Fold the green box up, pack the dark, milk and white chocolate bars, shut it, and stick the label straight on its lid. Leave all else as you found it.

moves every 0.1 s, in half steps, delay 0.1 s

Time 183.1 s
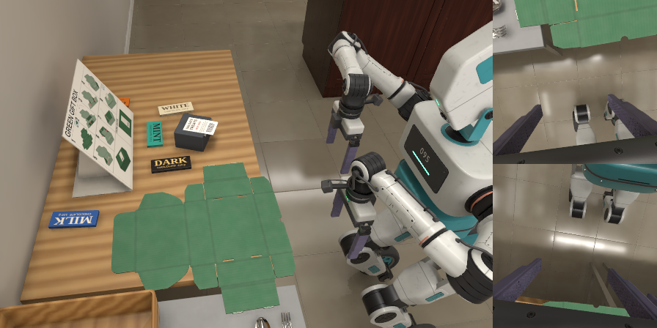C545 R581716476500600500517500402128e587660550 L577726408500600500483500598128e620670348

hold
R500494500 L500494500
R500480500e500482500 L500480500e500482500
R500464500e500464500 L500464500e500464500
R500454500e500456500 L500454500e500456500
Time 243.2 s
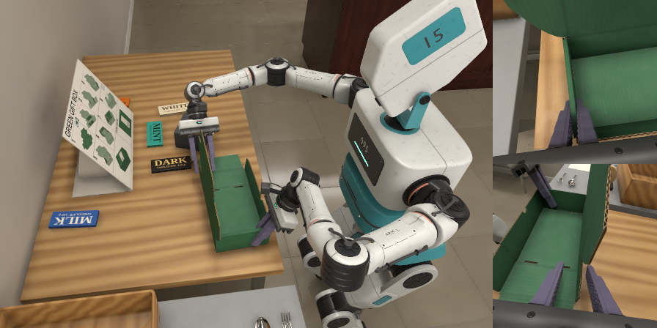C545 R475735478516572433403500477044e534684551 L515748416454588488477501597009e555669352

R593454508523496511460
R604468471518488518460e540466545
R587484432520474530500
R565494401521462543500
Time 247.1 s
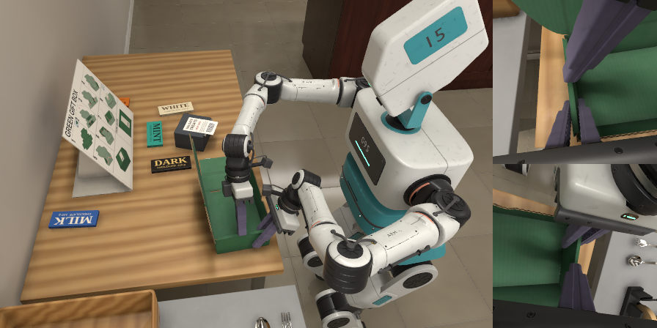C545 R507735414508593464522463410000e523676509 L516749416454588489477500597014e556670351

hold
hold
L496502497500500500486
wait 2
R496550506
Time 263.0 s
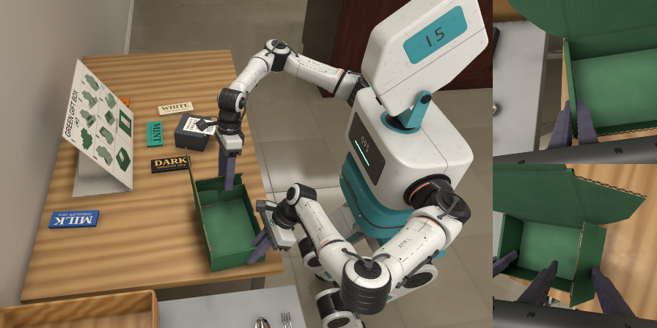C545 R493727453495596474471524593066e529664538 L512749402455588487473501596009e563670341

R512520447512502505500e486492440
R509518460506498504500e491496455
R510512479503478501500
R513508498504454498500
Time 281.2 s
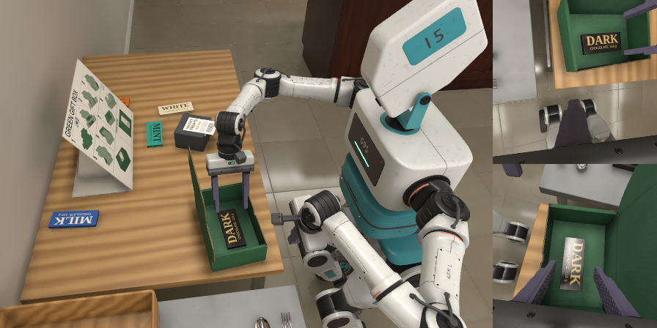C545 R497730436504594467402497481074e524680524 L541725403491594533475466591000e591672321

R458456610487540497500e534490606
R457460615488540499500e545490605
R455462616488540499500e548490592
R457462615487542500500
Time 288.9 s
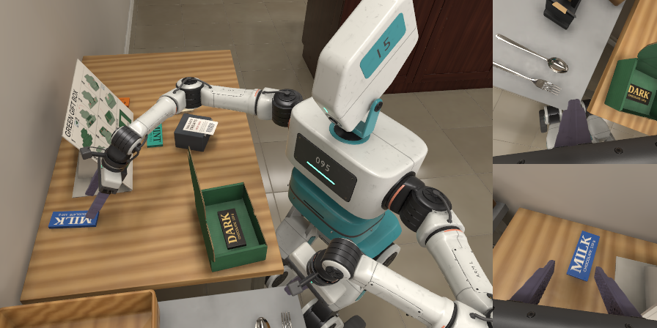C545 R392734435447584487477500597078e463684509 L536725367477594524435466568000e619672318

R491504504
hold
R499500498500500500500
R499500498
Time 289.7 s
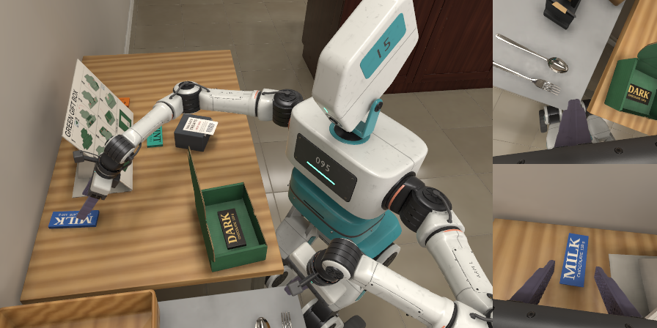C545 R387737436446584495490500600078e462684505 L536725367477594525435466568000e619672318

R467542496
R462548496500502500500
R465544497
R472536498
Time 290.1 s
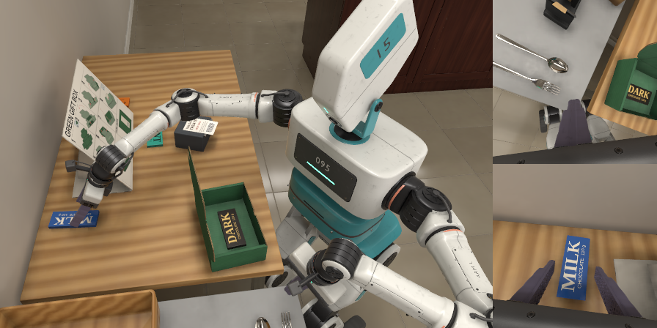C545 R380746436446584496492500600078e461687500 L536725367477594524435466568000e619672318

R481528498
R487520500500500500475
R493512499
R497504499
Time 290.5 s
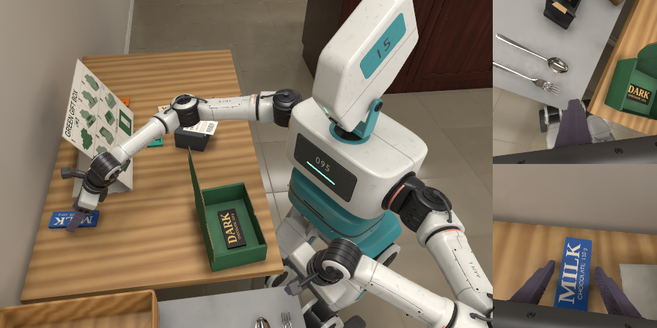C545 R376752435446584496492500600078e461689495 L536725367477594524435466568000e619672318

hold
hold
hold
R500498500498500501494
hold
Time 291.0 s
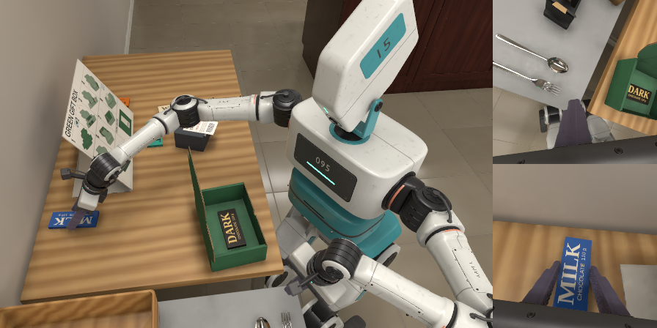C545 R376752435446584496492500600058e461690495 L536725367477594525435466568000e619672318

R500500500
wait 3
R500496500
R500476500
R500446500
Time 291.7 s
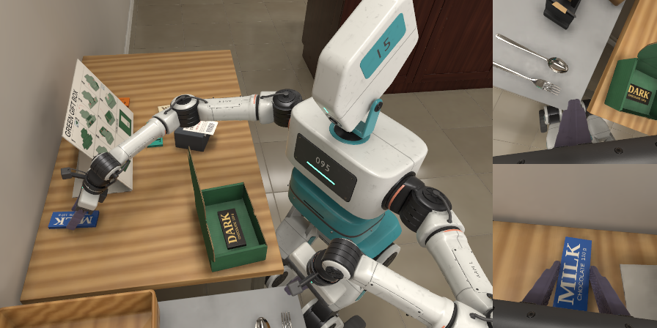C545 R376752435446584495492500600058e461690495 L536725367477594525435466568000e619672318

R509414496500492500500
R522396487502478499500
R553398467502448499500
R584412449500418500500
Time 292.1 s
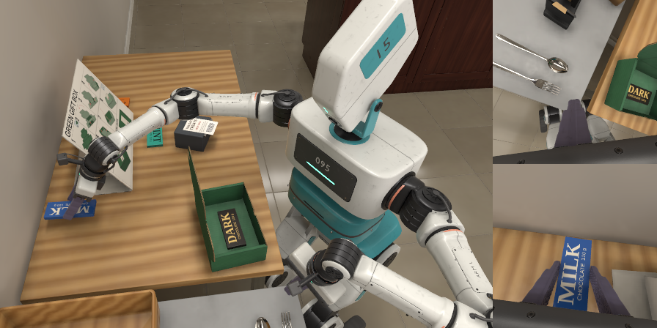C545 R378735434446584491484500599058e461684499 L536725367477594525435466568000e619672318

R601426439500404500500
R609436432499402498500
R613440431499402498500
R608440435499406498500
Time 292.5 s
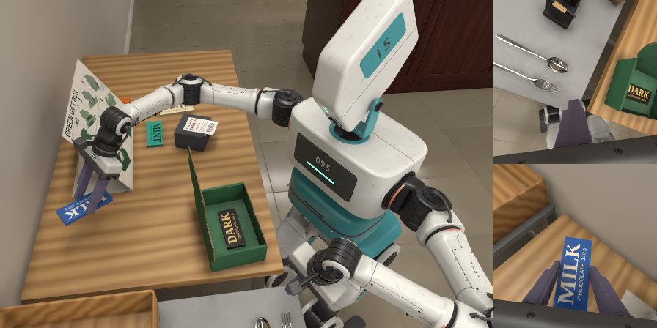C545 R399718421463584460426500567058e463680510 L536725367477594525435466568000e619672318

R592450443499420498500
R568464457500440500500e494484470
R538480477500468500500
R512492492499490498500
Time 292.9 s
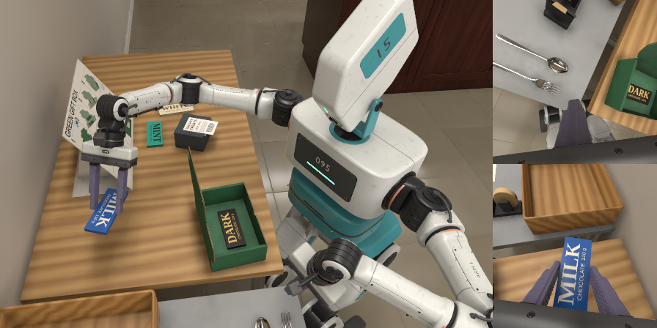C545 R418707409492584446401500514058e462677505 L536725367477594525435466568000e619672318

R502502499499498498500
R500502500
B500500499
B497500492
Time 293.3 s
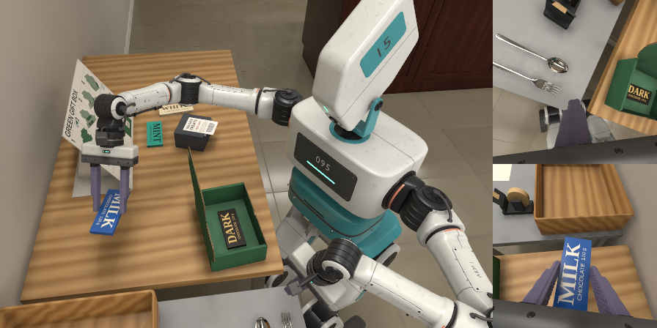C545 R420706408495584446400500509058e461676504 L536725367477594525435466568000e619672318

B492500480
R499498503 B487500466
R500498504 L499498503 B482501453
R500498504 B478501442
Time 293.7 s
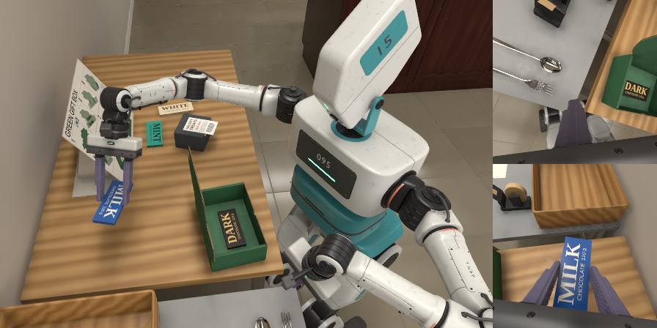C545 R420706420492584446401500515058e467676513 L534725372478594526439466572000e614672318

B476502434
L501500502 B474502430
R500500500 B473502429
B474501430
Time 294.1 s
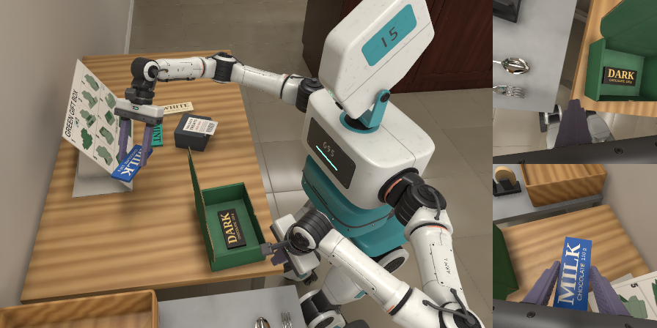C545 R426706459482584449406500534058e491676541 L528725389484594530454466582000e596672321

B476501434
B479501442
B482501453
B487501465
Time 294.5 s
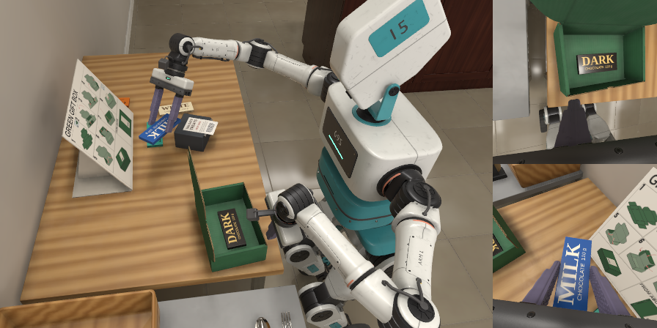C545 R439706493473584453414500551058e520677564 L526725406489594532470466589000e579672327

R499500498 L499500498 B492501478
R498500496
R497500495 L501500497
L501500497
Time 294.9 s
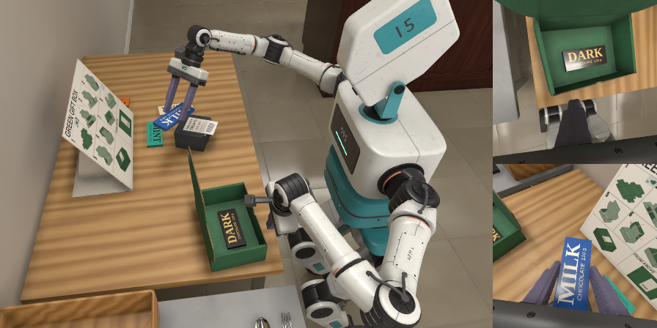C545 R448706509468584455419500558058e532676570 L526725414492594533478466592000e573672330

hold
hold
R522506480500492500500
R546514457500484500500
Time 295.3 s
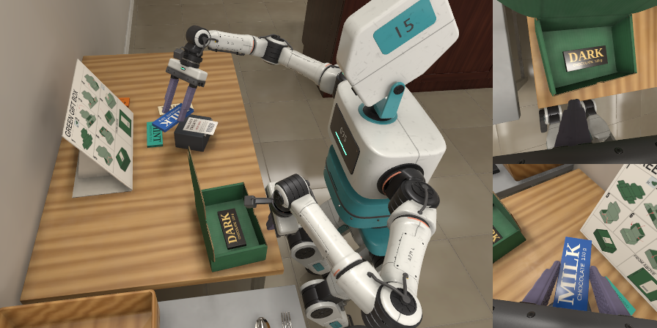C545 R447706508469584456419500558058e531676570 L526725414492594533478466591000e573672330

R570520439501476502500
R585522424501470502500
R591526417500466500500
R591526417499466498500
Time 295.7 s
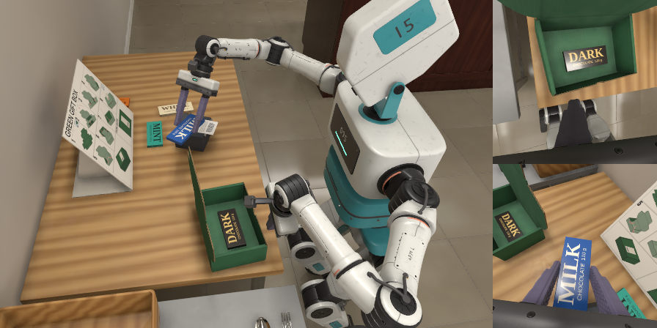C545 R459710498474584452411499547058e533679572 L526725414492594533478466591000e573672330

R588526412500466500500
R582526408500466500500
R571526400500466500500
R559526393498466501500e461508448
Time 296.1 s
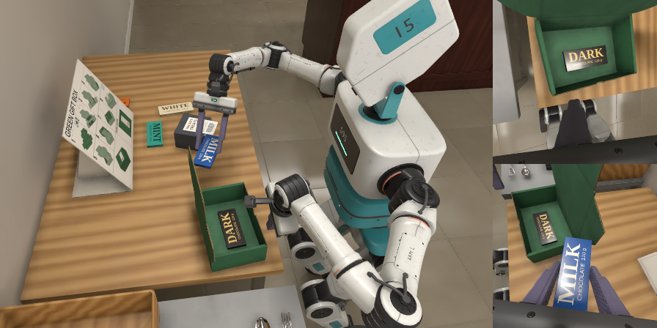C545 R480717476488584447402498519058e531682569 L526725414492594533478466591000e573672330

R551526388498466501500
R547524387498466501500
R546526386498468501500
R543524389499470503500
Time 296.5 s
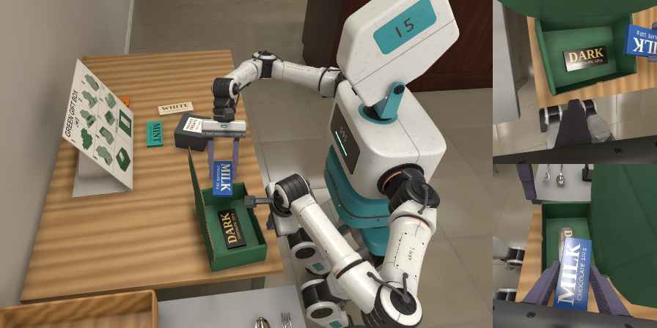C545 R492722452502584446400498493058e521685555 L526725414492594533478466592000e573672330

R537518408499474503500
R527514433498480501500
R514506464
R504502489500498500500
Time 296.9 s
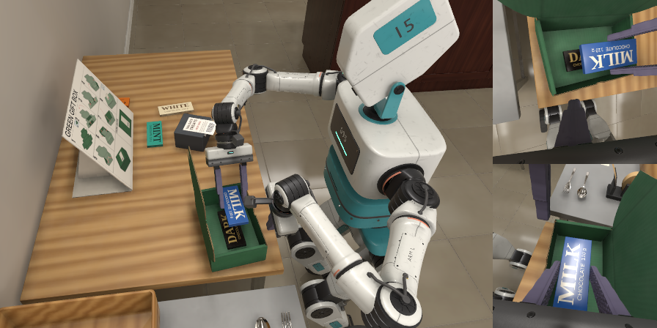C545 R500727431512584447404497473058e515687537 L526725414492594533478466592000e573672330

hold
hold
R498518501
R498540501
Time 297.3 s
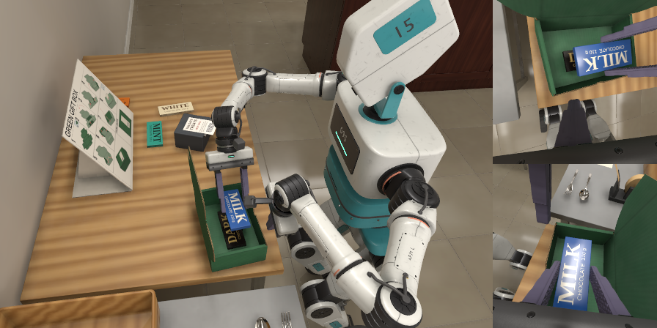C545 R501727430513584447404497472058e514687535 L526725414492594533478466591000e573672330

R496560500
R496568500
R498562501
R500546500
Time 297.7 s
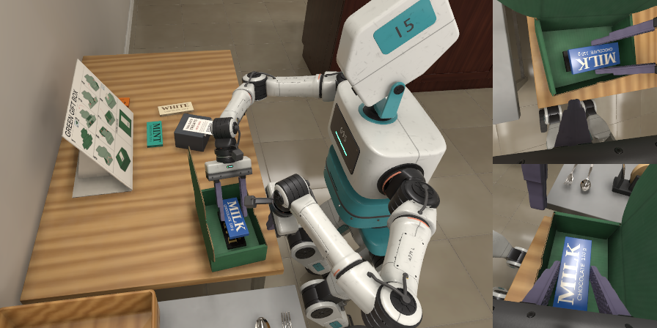C545 R500739430513584447404497472058e515693536 L526725414492594533478466591000e573672330

R499532498
R500524500500500500516
R498512501
R500504500
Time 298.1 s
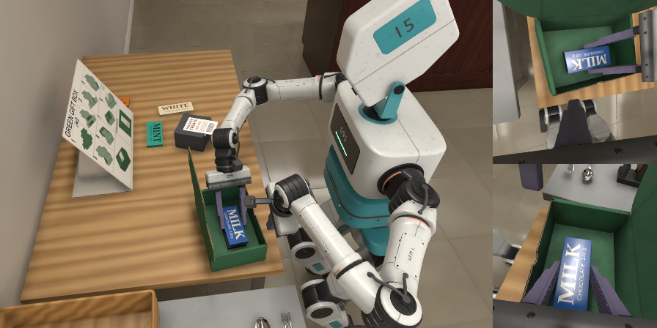C545 R500748429513584447404497472058e516697536 L526725414492594533478466591000e573672330

R500500500
hold
hold
R500496500
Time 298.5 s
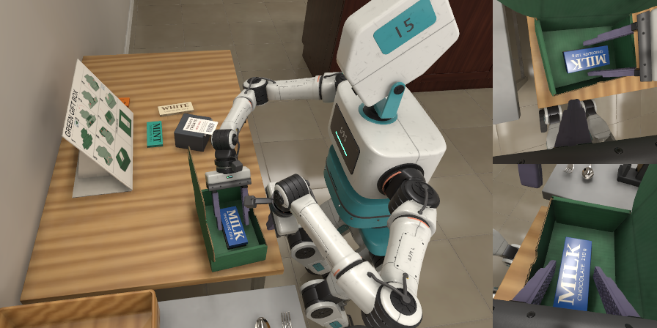C545 R500748430513584447404497472074e516698536 L526725414492594533478466591000e573672330

R501472502
R501444502
R500418509500502500500
R497404521500506500500
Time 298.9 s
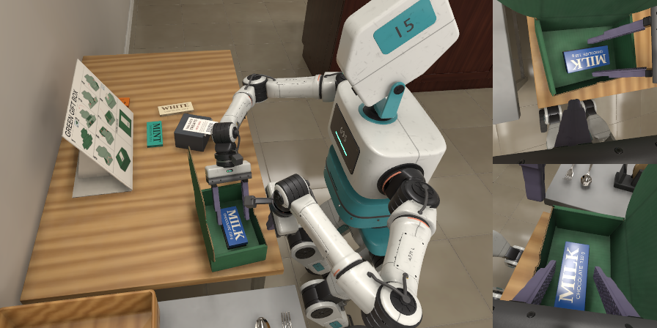C545 R500740430513584447404497473074e516695536 L526725414492594533478466591000e573672330

R481426565500518500500
R462462608500532500500
R454486628499538498500e546486611
R455498630501536497504
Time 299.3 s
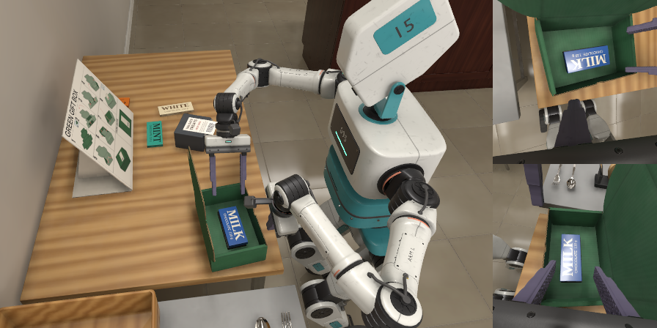C545 R494726447502584445401496490074e519688549 L526725414492594533478466591000e573672330

R454500628501536497500
R453502630501536497500
R453502630502538499500
R455502630502538499500
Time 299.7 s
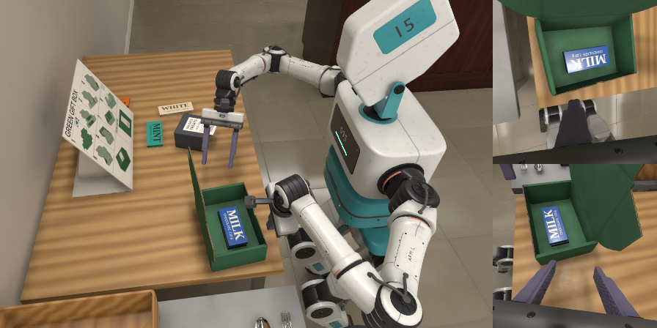C545 R484726476488584446402498518077e532686570 L526725414492594533478466591000e573672330

R452500629500536500500
R452500629500536500500
R453500630502538499500
R453500630501538497500
